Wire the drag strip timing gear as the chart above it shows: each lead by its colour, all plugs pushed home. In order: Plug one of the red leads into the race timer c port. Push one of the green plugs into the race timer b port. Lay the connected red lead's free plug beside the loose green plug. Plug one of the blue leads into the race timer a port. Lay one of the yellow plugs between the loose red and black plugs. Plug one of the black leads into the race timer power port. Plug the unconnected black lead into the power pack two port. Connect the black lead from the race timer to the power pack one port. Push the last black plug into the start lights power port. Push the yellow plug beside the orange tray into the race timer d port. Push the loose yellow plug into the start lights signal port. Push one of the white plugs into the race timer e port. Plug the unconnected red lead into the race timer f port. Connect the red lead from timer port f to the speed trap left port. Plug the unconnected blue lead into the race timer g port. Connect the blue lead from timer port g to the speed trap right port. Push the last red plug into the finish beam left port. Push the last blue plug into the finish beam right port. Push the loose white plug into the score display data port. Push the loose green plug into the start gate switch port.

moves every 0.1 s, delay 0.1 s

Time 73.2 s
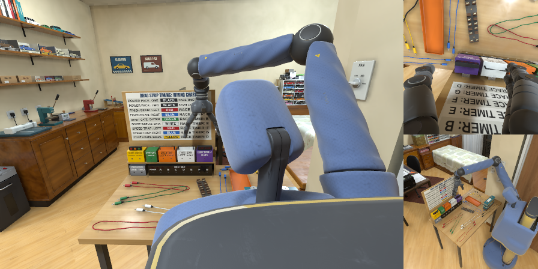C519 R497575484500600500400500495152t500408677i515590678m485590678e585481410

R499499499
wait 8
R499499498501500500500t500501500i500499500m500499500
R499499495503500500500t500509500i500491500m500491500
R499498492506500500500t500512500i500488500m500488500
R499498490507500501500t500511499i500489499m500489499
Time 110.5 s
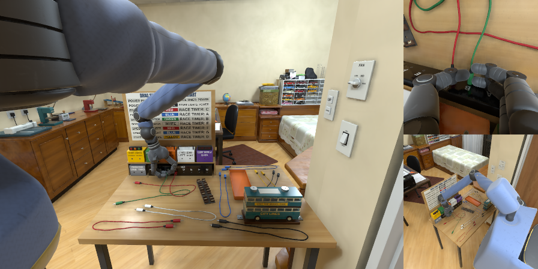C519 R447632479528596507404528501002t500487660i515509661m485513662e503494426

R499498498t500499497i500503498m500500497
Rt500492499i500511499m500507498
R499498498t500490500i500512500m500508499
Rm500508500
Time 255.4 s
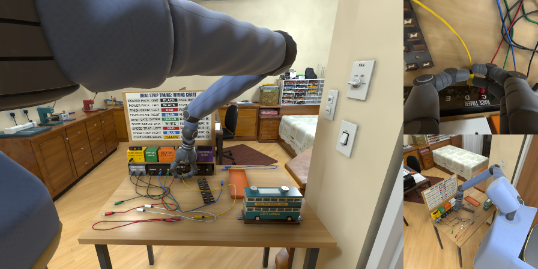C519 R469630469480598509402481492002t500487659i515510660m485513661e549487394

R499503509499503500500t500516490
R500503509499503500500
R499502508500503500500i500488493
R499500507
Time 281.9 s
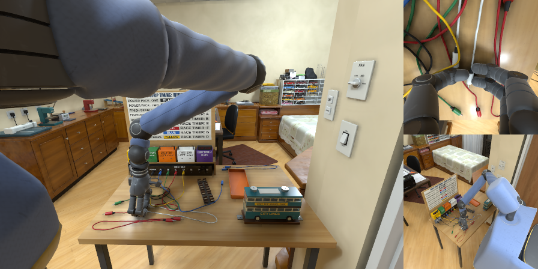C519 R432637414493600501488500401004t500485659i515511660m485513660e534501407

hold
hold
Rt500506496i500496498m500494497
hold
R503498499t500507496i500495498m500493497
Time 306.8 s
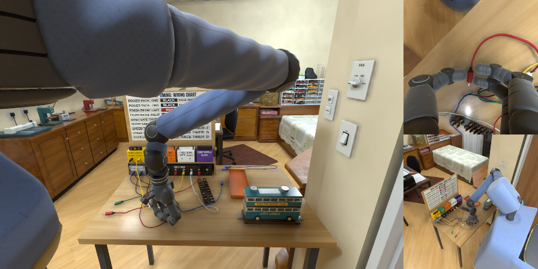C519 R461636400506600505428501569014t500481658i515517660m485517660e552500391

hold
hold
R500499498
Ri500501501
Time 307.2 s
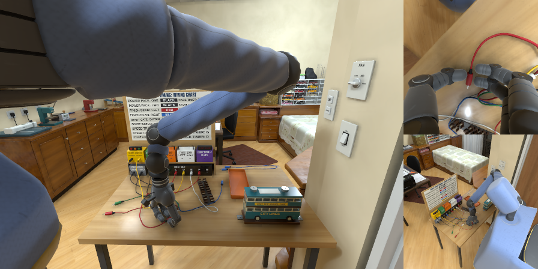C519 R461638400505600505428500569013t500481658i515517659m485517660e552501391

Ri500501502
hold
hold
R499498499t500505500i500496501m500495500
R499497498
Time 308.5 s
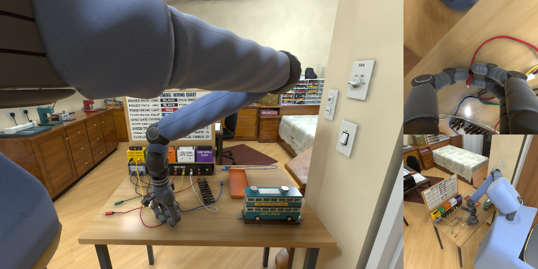C519 R461637399505600505428500569004t500485659i515511661m485512660e552500390

Rt500505497i500497498m500495498
hold
R499497499t500506497i500496498
R499487500
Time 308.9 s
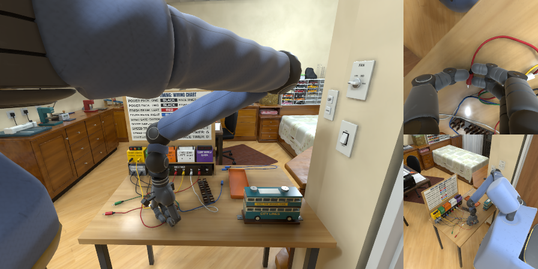C519 R461637399505600505428500569004t500485659i515510660m485512661e552500390

R500475500500499500500m500494497
R502465503500497500500t500507496i500495498m500493497
R504458506500494500500e511472488
R506452509500491499500t500508495i500494497m500492496
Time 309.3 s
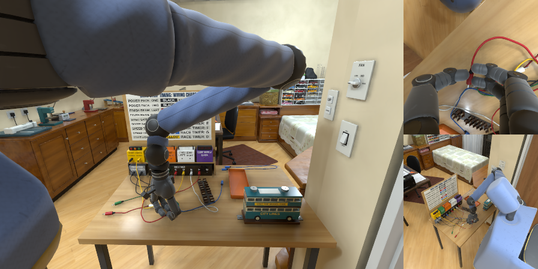C519 R462628400505600505427500568003t500485659i515510660m485512661e555495388

R507448512500490499500
R507448514499489499500t500509494m500491495
R505448516499489500500e513471482
R499452524500488500500t500510494i500493496e504472491
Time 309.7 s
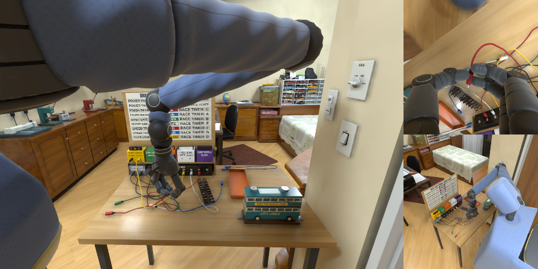C519 R465607405504600506418500557003t500485659i515510660m485512661e560483382

R493457531500487499500e495473502
R485466538499487499500t500511494i500492496m500490495e483467514
R479475543499488499500e476470522
R476483546500489499500t500512493i500491495m500489494e475480524
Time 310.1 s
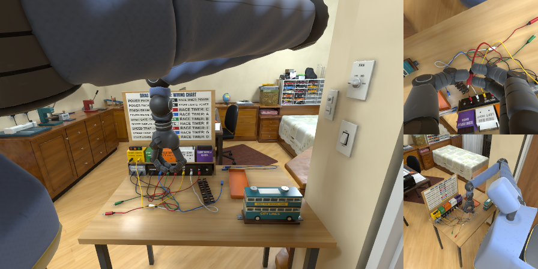C519 R464589418503600506409500540003t500486659i515510660m485512661e557469383

R474488546501489500500e474490524
R475493547501488500500t500513492m500488493e474495524
R477497547501488500500e473497524
R478503547501488500500
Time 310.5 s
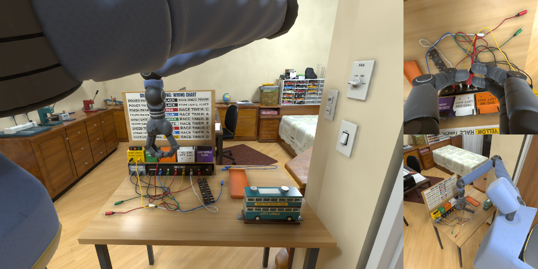C519 R454584438503600506403501524003t500486659i515510660m485512661e545462395

R479509547501487500500
R482519543501488500500
R485528537502490500500
R488537528502492500500
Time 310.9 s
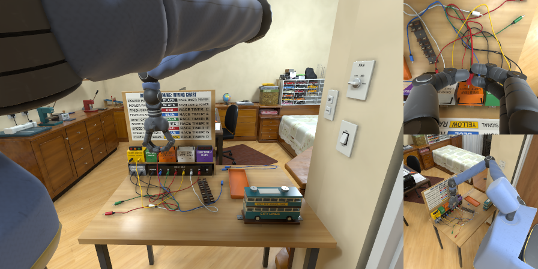C519 R446589459502600506400501506003t500486659i515510660m485512661e533464406

R491543520502494500500
R494538513501496500500
R496528508501497500500
R498514504
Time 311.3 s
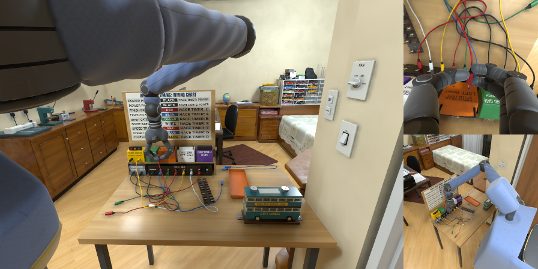C519 R442605469501600506400502496003t500486659i515510660m485512661e525474413

hold
hold
R499498498501500501500
hold
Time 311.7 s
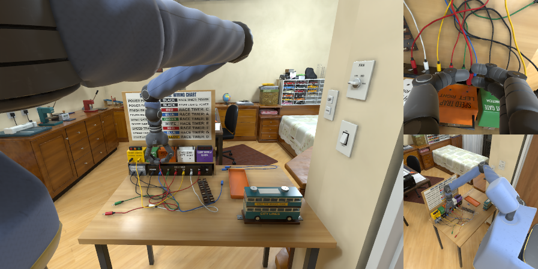C519 R441609471501600507400502495003t500486659i515510660m485512661e524477414

hold
R499499499
hold
hold
R499501504500499500500
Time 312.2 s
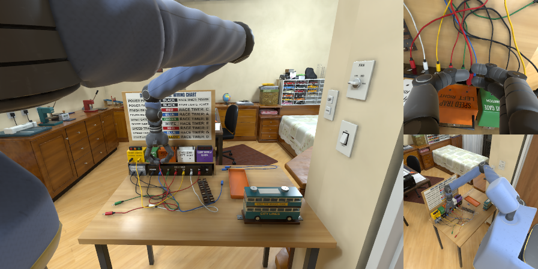C519 R441609471500600507400501495003t500486659i515510660m485512661e525477413

R500503509500498500500t500515490i500489493m500486492
R500503511t500516490i500488493
R500502511500499499500m500485492
R499501509
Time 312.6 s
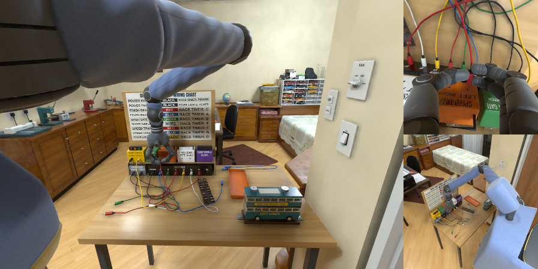C519 R442611475500600507400501493003t500486659i515510660m485512661e524478414

R499499506
R499498503501500500500
hold
hold
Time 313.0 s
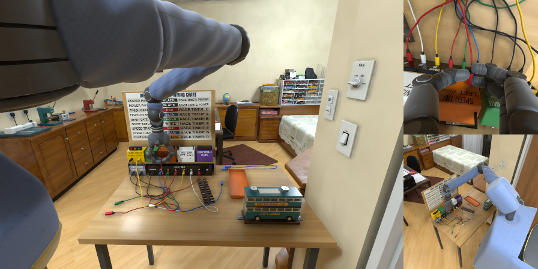C519 R442611477501600507400501493002t500486659i515510660m485512661e522478415

hold
R499498503
R499497506
R499497507
R499497507
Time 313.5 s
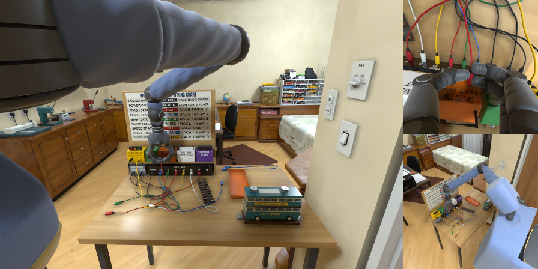C519 R442611478501600507400501493002t500486659i515510660m485512661e522478416

R499497508
R499497509
hold
R499497506
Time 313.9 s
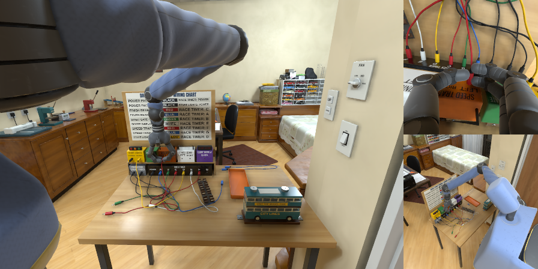C519 R442611479501600507400501493002t500486659i515510660m485512661e521479416

hold
hold
R499498503
R499498500
R500498499t500511493i500493495m500491494
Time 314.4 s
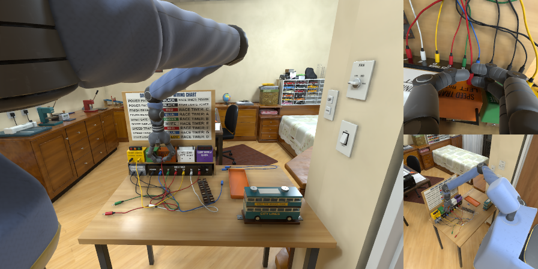C519 R442611479501600507400501493002t500486659i515510660m485512661e521479416

R500498498t500500498i500504498m500501497
Rt500492501i500510500m500508499
R499498498t500490501i500511500m500509499
Rt500491500i500509501m500508500
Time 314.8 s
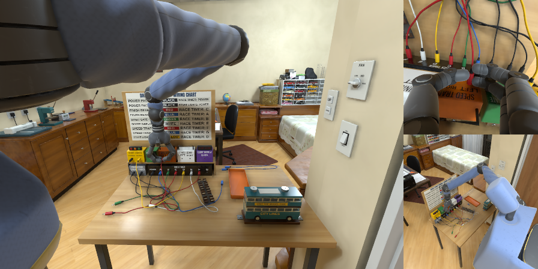C519 R442611480501600508400501493006t500485659i515513659m485514660e522479416

Rt500497499i500504500m500504500
Rm500501500
hold
R499497498
R499490493e503495498
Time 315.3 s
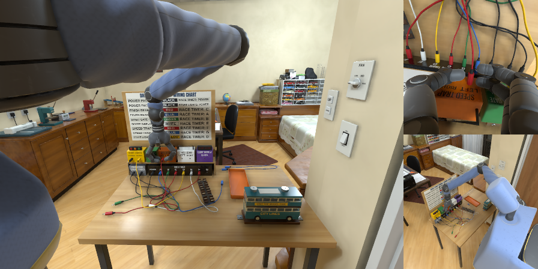C519 R442611479501600508400501493021t500477659i515521660m485521660e522479416

R499482487t500504500i500496500m500496500e507490495
R501480478500499500500t500504498i500498499m500497499e513489491
R505484469500496500500t500503500i500497500m500497500e519491487
R521489466502489501500t500503498i500497499m500497499
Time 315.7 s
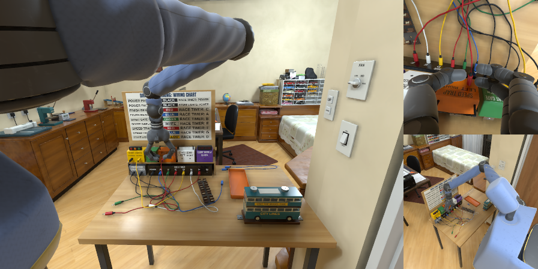C519 R443605472501600508400501491016t500481658i515519659m485519660e525475413

R538492469503481501500t500507496i500494497m500494497
R554496480504474502500t500501500i500499500m500499500
R561498492504470502500t500503499i500497499m500497499e558502449
R563499497504469503500t500496503i500503502m500503502e552503448
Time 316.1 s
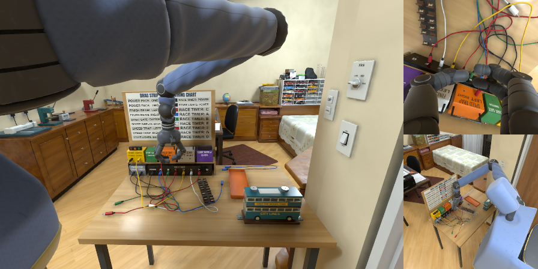C519 R460603462495599513408501461008t500485656i515515658m485515658e544473398

R562499498504469503500e549506446
R562498498504469504500e544507446
R564498499504468505500i500501501e538508449
R563498499504469505500e530508456
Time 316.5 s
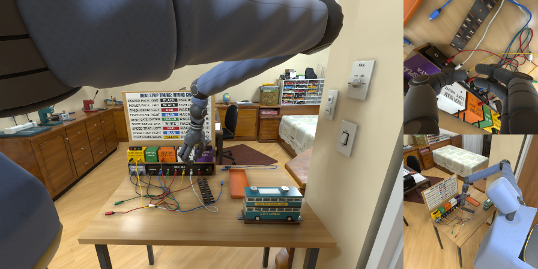C519 R487603461484598514435500424013t500482658i515517660m485517660e564474375

R563501502503469505500e520507469
R558506515502471505500e506505491
R551511530502475504500e489503518
R538517543501481502500e476503539
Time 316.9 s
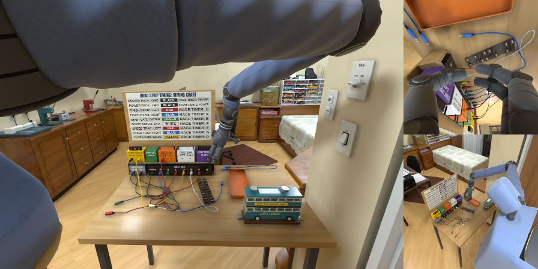C519 R513605464471595508474500403014t500481658i515518660m485518660e572477362

R528519552501486501500e465506552
R523522555501489501500e457512558
R522520555501490501500e452518559
R520519551501491500500e451529556
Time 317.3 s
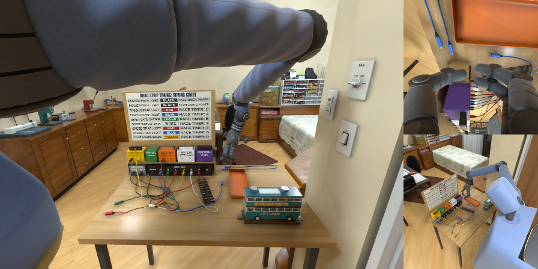C519 R527614486466594501495499400014t500481658i515518660m485518660e560478381

R518519546501491500500e447537553
R513515536501493500500e450536545
R508509526501495500500e457533535
R503504514e471524521
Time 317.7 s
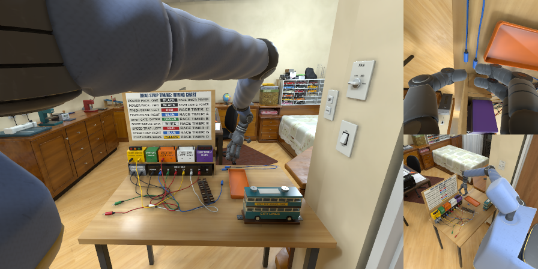C519 R535621504464593497507499400014t500481658i515518660m485518660e540490403

Re485515509
R499498499
hold
hold
